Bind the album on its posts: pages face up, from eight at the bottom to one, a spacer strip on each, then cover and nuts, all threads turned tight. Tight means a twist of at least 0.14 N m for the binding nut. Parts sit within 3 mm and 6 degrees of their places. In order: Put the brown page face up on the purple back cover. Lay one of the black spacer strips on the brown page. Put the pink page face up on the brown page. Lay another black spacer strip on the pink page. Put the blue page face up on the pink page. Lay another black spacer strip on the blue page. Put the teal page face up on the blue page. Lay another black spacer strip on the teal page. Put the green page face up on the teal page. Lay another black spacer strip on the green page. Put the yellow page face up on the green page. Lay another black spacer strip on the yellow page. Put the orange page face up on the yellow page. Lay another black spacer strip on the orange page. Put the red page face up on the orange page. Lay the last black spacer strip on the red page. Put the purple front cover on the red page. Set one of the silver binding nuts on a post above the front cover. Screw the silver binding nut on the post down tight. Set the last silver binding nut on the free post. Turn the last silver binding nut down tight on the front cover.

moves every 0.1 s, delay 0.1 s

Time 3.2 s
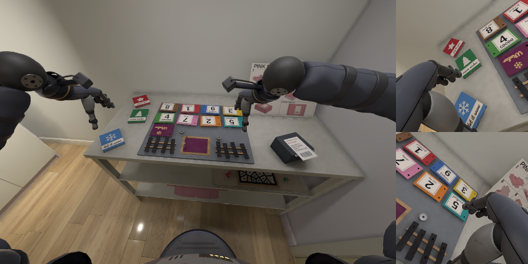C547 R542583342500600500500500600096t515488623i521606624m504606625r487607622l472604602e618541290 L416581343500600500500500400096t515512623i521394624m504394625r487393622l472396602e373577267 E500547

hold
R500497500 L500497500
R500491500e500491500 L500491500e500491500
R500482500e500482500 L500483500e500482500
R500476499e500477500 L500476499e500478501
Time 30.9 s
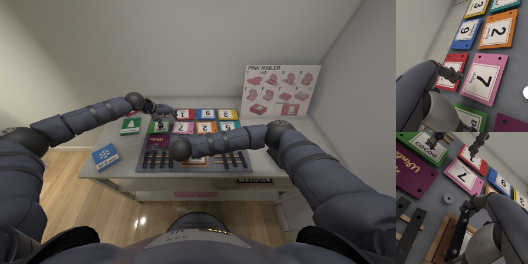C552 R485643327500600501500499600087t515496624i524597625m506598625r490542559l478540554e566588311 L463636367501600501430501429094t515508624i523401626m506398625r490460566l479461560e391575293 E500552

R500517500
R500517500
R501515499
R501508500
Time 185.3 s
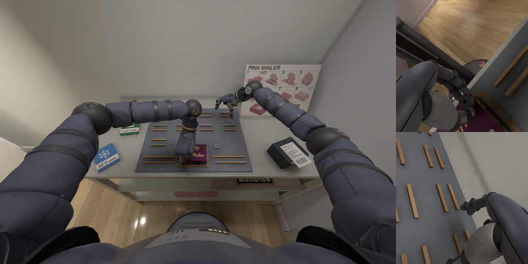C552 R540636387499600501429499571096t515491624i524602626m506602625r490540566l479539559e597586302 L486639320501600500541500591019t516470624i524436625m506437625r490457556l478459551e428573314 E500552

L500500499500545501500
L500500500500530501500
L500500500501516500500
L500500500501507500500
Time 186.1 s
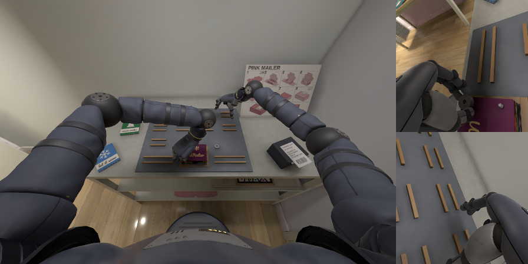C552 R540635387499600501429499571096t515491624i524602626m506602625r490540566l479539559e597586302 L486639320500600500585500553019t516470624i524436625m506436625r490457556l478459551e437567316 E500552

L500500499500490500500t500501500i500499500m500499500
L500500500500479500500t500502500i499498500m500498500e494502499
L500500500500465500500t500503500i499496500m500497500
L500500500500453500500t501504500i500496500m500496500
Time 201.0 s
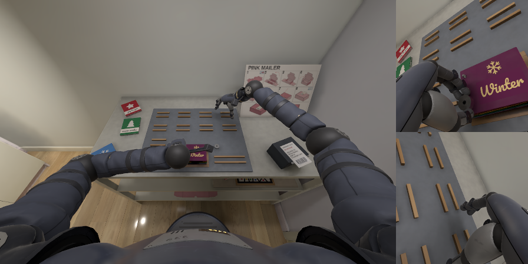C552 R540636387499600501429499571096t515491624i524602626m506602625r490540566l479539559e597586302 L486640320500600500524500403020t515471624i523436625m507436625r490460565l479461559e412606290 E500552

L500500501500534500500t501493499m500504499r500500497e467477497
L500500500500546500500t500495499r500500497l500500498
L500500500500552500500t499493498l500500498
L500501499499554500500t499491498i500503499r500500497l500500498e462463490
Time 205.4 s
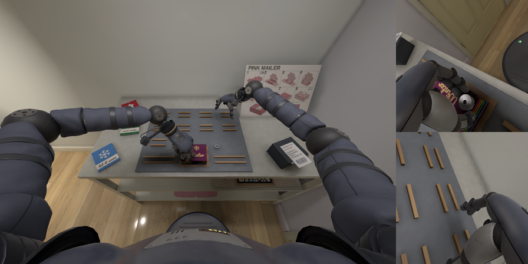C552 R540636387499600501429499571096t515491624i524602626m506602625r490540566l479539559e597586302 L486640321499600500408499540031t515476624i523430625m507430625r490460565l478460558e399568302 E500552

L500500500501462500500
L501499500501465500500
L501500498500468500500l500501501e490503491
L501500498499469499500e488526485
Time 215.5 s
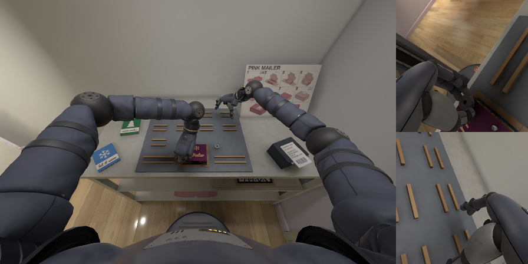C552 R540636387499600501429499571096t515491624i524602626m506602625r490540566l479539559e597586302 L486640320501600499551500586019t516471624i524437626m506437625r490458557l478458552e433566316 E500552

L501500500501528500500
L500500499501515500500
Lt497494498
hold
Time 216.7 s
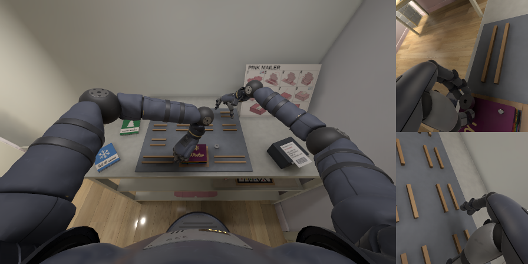C552 R540635387499600501429499571096t515491624i524602626m506602625r490540566l479539559e597586302 L486640320500600500571500571025t515473624i524433626m506434625r490458557l478458552e438564317 E500552

R499500496500499500500 L499500500500447500500i500496500m500497500r500500502l500500502
R497500491500497500500 L499500500500447499500r500501504l500500503e464506491
R493500478501494501500 L499500499500447499500i500499499l501502504
R489499465502490502500 L500499500500447500500l500501503e458501486
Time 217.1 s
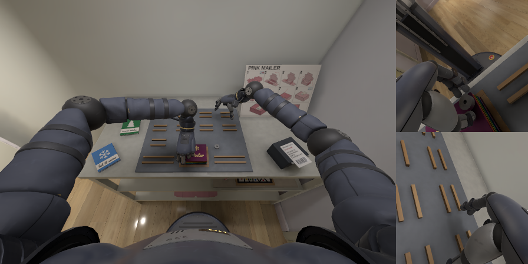C552 R539636385499600501427498568096t515491624i524602626m506602625r490540566l479539559e598586301 L486640320500600500502500600031t515476624i524429626m506431625r490458560l478459555e426568314 E500552

R487499454502488502500e524504482 L500500499500446500500r500500502
R485499449501486502500e524501481 L500500499500446500500r500500502l500500502
R484500447501485503500 L499500499501447499500
R483501449501485503500 L499500500501448499500r500500502
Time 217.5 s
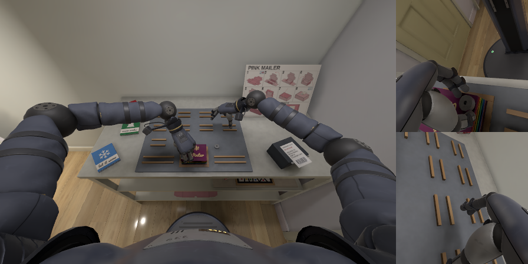C552 R533635365496600503416494554096t515491624i524602626m506602625r490540566l479539559e607588294 L486640320499600500429500571031t515476624i524430625m506431625r490459563l478460558e408568307 E500552

R486502455501487502500 L499499500500453499500r500500502e470488481
R488504460500489502500 L500499500500460500500l501501501e481478489
R490505464500490502500 L500500500501464500500r500501501
R491505468500491502500 L500500499501467500500r500501501
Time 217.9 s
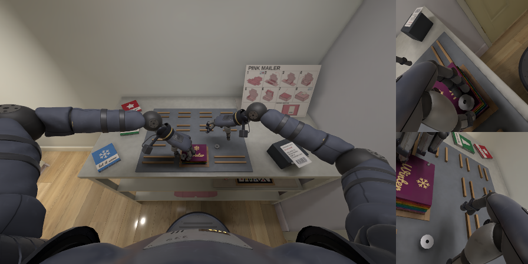C552 R527637346492600504408491537096t515491624i524602626m506602625r490540566l479539559e614590287 L486640321499600500401499512031t515476624i524430625m506431625r490459565l479460559e396563300 E500552

R491504471500492502500 L501499498500470500500l500500501e491497493
R491505472500492502500 L501500498499471500500e488516489
R491505473500492502500 L500501499500468500500e487537483
R492506474500492502500 L500500501500462500500e490554478
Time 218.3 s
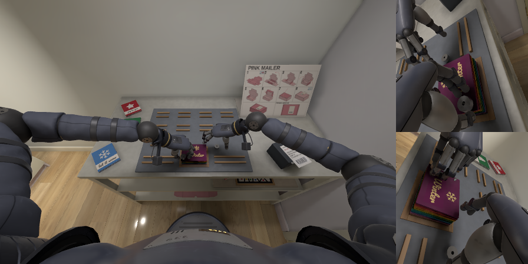C552 R523639334488599504404488525096t515491624i524602626m506602625r490540566l479539559e616591282 L486640320499600499405499468031t515476624i524430625m506431625r490460566l479461560e391562296 E500552

R492506476500493501500 L499500502501456500500e498557480
R495506484500496501500 L499500502501451500500
R498506493500498501500 L500499502501450500500
R500507498 L501500501501459500500
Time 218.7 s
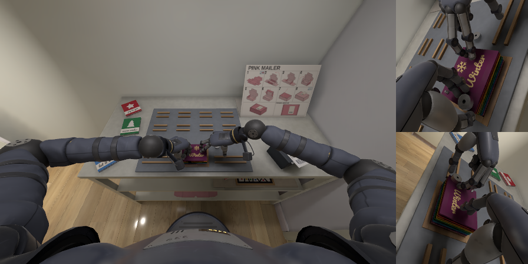C552 R521641325486599503403486517096t515491624i524602626m506602625r490540566l479539559e618593280 L486640320500600499445500417031t515476624i524430625m506431625r490460566l479461560e391583289 E500552

R500508500 L501501500501472501500
R500505500 L500501500500486501500
L500500500
hold
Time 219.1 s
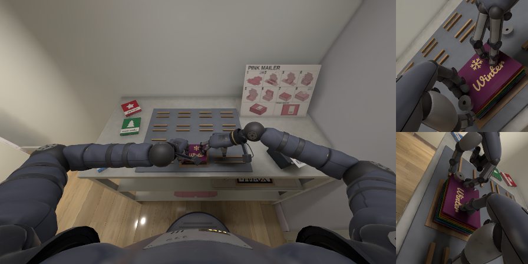C552 R520643325486599503403485517096t515491624i524602626m506602625r490540566l479539559e617594279 L486640320500600500477500403031t515476624i524430625m506431625r490460566l479461560e398592291 E500552

L500500500500500500500
R500502500
hold
Rm500499501 Lt500496500i500503500m500504500
L499501500500503500500t500490500i500511500m500510500
L499502500500505500500t500493498i499503499m500503499l500500499
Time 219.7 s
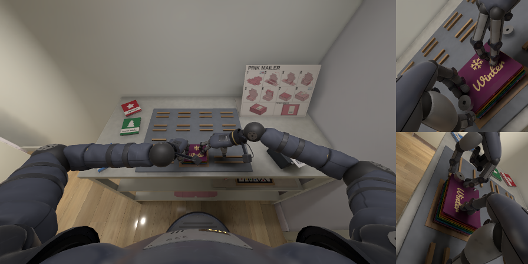C552 R520643325485599503403485517096t515491624i524602626m506603625r490540566l479539559e617594279 L486640320500600500477500403030t515475624i524430625m506431625r490460566l479461560e398592291 E500552

L499502500500504500500t500501500i499502500m500502500l501500500
Lt500493498i499503499m500504498
L500501501500501500500t501482495i499511498m500510497r500500498l500500498
Lt502471489i498516495m499514494r500500497l500500497
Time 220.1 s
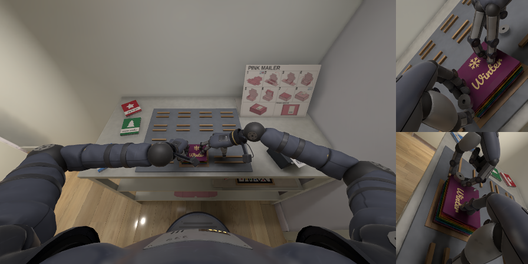C552 R520643325485599503403485517096t516491624i524602626m506602625r490540566l479539559e617594279 L486641320500600500472500404022t515472624i524435625m506436625r490460566l479461560e397592291 E500552

Lt503470488m499514494
Lr500500497l501500497
Lr500500497
Ll501499498
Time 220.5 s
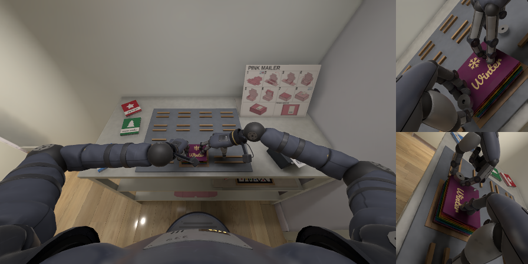C552 R520643325485599503403485517096t516491624i524602626m506602625r490540566l479539559e617594279 L486641320500600500471500404017t514470624i524437625m505438624r490460562l479461556e397592291 E500552

L500500501500503500500r500500497l500500498
L500500501500507500500
L500500501500512500500r500499497l500500498e491489499
L500500501500517500500
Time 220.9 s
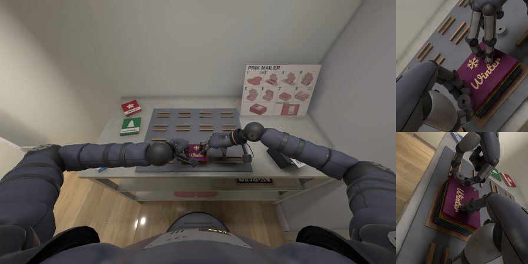C552 R520643325485599503403485517096t515491624i524602626m506602625r490540566l479539559e617594279 L486641320500600500467500406017t515470624i524437625m505438624r491460559l479460554e396591290 E500552

L500500501500519500500
L500500501500520500500i498514495m500512495r499499499l500499499
L500500500500520500500
L500500500500519500500
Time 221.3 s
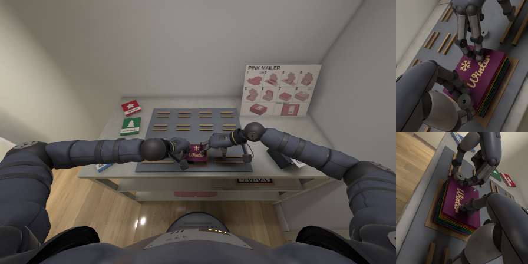C552 R520643325485599503403485517096t515491624i524602626m506602625r490540566l479539559e617594279 L486641321500600500443500418017t517470624i524437625m505439624r490459557l479460552e391585289 E500552

L500500501499514500500t500472489r500499499l500499499
L500500501499509500500
L500500500500505500500
hold
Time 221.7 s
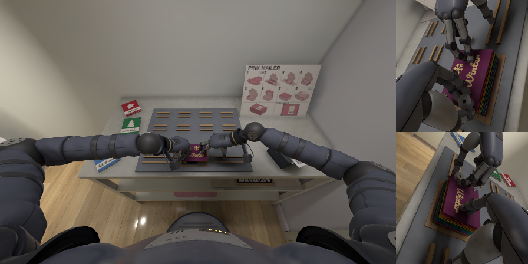C552 R520643325485599503403485517096t516491624i524602626m506602625r490540566l479539559e617594279 L485641321500600500427500432017t518470624i524437625m505439624r490458556l478458551e389581289 E500552

Lt499472489r500499500
hold
Rm499500501
hold
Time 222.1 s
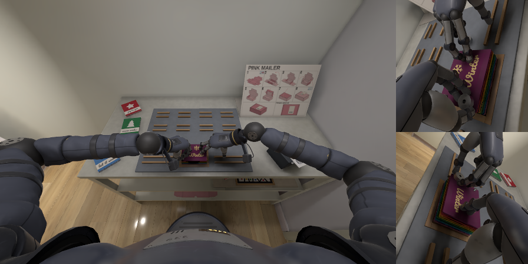C552 R520643325485599503403485517096t516491624i524602626m506602625r490540566l479539559e617594279 L485641321500600500426500433017t517469624i524437625m505439624r490457556l478458551e389581289 E500552

hold
Lt499485496i498507498m500506498
Lt501500500i500501500m500501500
Lt500501500i500499500m500499500
Rm500499500 Lt500502500i500497500m500497500
Lt499503500i500496500m500496500
Lt499506500i500494500m500493500r500501502l500501501
Lt498505500r500500504l501503503
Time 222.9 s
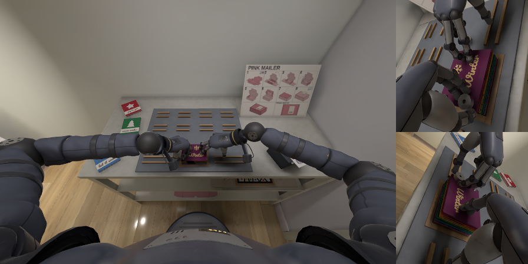C552 R520643325485599503403485517096t516491624i524602626m506602625r490540566l479539559e617594279 L485641321500600500426500433025t518473624i524433625m505434625r490457556l478458551e389581289 E500552

Li500495500m501496500r500501503l501502505
L500500501i499497500r500502506l500501503
Lt499500500l500500502
Lr499500503l500500502
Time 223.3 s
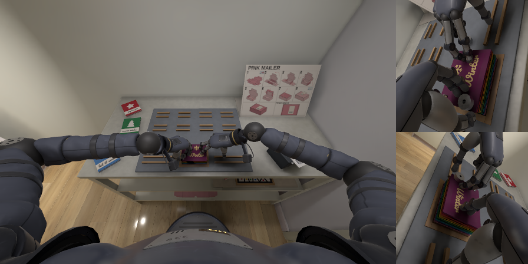C552 R520643325485599503403485517096t516491624i524602626m506602625r490540566l479539559e617594279 L485641321500600500425500433034t516477624i524428625m506429625r490459562l478461555e389581289 E500552

Li500501500r500500502
Rm501500500 Lr500500502l500500502
hold
Ll500500502
L500500500500496500500t500498500i500501500m500501500r500500501l501500502
Rm500499500 L500500500500490500500t500492498i500504499m500503499r500500499l501500500
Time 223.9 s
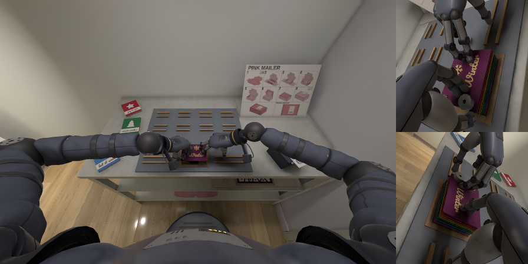C552 R520643325485599503403485517096t516491624i524602626m507603625r490540566l479539559e617594279 L485641321500600500426500433033t515477624i524429625m506429625r490459565l478461558e389581289 E500552

L501500499500478500500t501486497i499507499m500507498r500500497l501500497e508512503
L501499499500463500500t500501500i500500501m500500501r500500501l500500501
L501498500500458500500t500506502i500498501r500500502l500500502
L502498501500462500500t501507502r500500502l500500502
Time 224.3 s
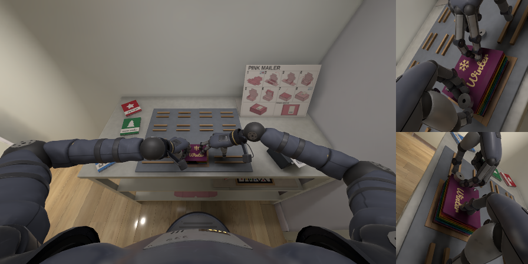C552 R520643325485599503403485517096t516491624i524602626m506602625r490540566l479539559e618594279 L485641320500600500451499413022t515471623i523433625m506434624r490460564l479461557e393586290 E500552

Rm500499501 L501499501501474500500t500503501m500498500
L500500500501487500500
hold
hold
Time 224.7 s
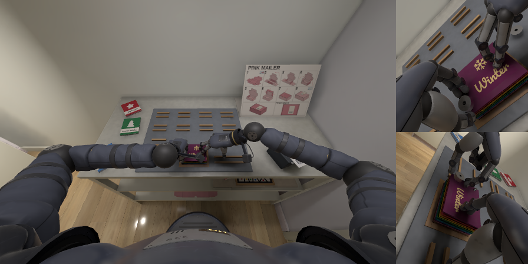C552 R520643325485599503403485517096t516491624i524602626m506603625r490540566l479539559e617594279 L486640320501600500488500401032t515477625i523431626m506430625r490460566l479461560e401594292 E500552

Lt500499500
hold
hold
L500501500t500494500i500506500m500509500
Rm500499501 L500502500500499500500m500511500
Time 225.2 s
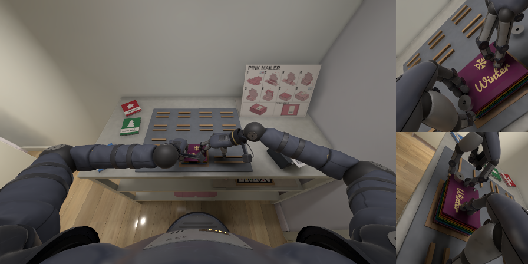C552 R520643325485599503403485517096t516491624i524602626m506602625r490540566l479539559e617594279 L486640320500600500488500401031t515476625i523431626m506430625r490460566l479461560e401594292 E500552

Lt500494500i500506500m500505500
Lt500499500i500504500
Lt501487496i500505498m500506497r500500499l500500499
R500502500 Lt502477492i499510496m499512495r500500497l500500497
Lt502477492l501500497
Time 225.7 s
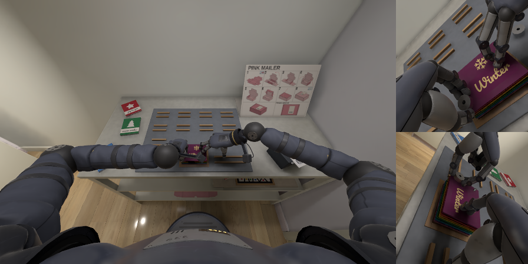C552 R520643325485599503403485517096t516491624i524602626m506602626r490540566l479539559e617594279 L486641320500600500489500401019t515471625i524437625m506436625r490460566l479461559e402595292 E500552

Li498510497m499512495r500500497
Rm500499500 Lr500500497l501499498
Ll500500498
L500500501500503500500m500512495r500500497l500500498
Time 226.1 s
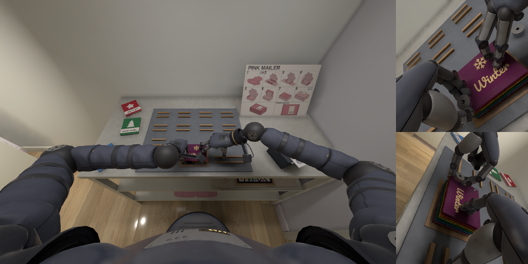C552 R520643325485599503403485517096t516491624i524602626m506602625r490540566l479539559e617594279 L486641320500600500489500401018t516470624i524438625m506437625r490460562l479460556e402595292 E500552

L500500501500507500500r500500497l500500498e494492501
L499500500500512500500
L499500500500517500500r500499497l500499498
L500500500500519500500
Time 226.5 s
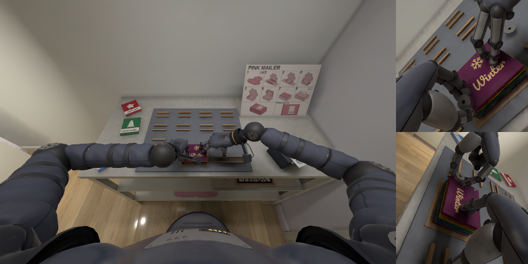C552 R520643325485599503403485517096t516491624i524602626m506602625r490540566l479539559e617594279 L486641320500600500476500403018t516470624i523437625m506438625r490460559l479460553e399592292 E500552

L500500500500519500500
L500500500499519500500t499479493m500510496r499499499l500499499
L500500500499519500500
L500500500500515500500
